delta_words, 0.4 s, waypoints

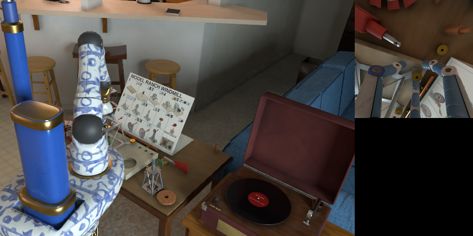R -297 949 1476, 0 100 1, 72 0 69, 44, tips 0 -27 146, 24 14 147, -28 22 148. Base. Camera 1009, 4 51 86, 100 -8 0

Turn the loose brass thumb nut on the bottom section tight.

R right 39 down 1 away 5 tipaway 0 close 7t500499500i501499500m505489498 B500500501
